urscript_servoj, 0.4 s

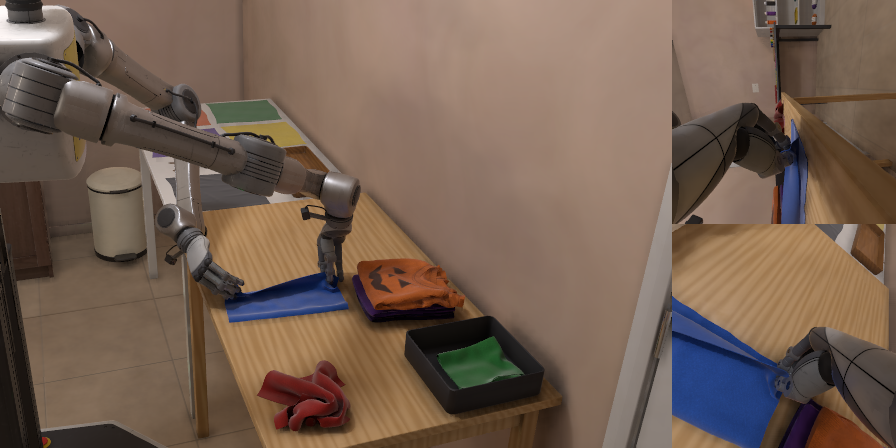R joints 69 13 -91 57 87 -53 -33, 658 2 810, 0 -42 -91, 0 91 -42, 0, tips 18 48 132, 25 60 135, 6 59 134, -11 55 131. L joints 43 38 -108 93 -85 -35 80, 426 -10 808, 77 -34 -54, 28 94 -19, 0, tips 18 -48 132, 25 -61 136, 6 -58 135, -11 -54 131. Torso joints 850. Base. Camera 262 -1555 1747, 23 87 -44, 97 -23 4
servoj([1.2010, 0.2193, -1.5945, 0.9898, 1.5222, -0.9295, -0.5766]) # right
rq_move(255) # right
set_thumb([0.018, 0.048, 0.132]) # right
set_index([0.025, 0.060, 0.135]) # right
set_middle([0.006, 0.059, 0.134]) # right
set_ring([-0.011, 0.055, 0.131]) # right
servoj([0.7586, 0.6648, -1.8922, 1.6213, -1.4871, -0.6174, 1.3935]) # left
rq_move(255) # left
set_thumb([0.018, -0.048, 0.132]) # left
set_index([0.025, -0.061, 0.136]) # left
set_middle([0.006, -0.058, 0.135]) # left
set_ring([-0.011, -0.054, 0.131]) # left
set_torso([0.850])
set_base([0.000, 0.000, 0.0000])

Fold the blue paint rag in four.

servoj([1.2003, 0.2265, -1.5953, 0.9999, 1.5213, -0.9299, -0.5732]) # right
set_thumb([0.019, 0.062, 0.126]) # right
set_index([0.023, 0.049, 0.131]) # right
set_middle([0.006, 0.055, 0.132]) # right
set_ring([-0.011, 0.054, 0.131]) # right
servoj([0.7568, 0.6588, -1.8894, 1.6201, -1.4805, -0.6155, 1.3850]) # left
set_thumb([0.019, -0.062, 0.127]) # left
set_index([0.023, -0.050, 0.131]) # left
set_middle([0.006, -0.054, 0.133]) # left
set_base([0.000, 0.000, 0.0005])
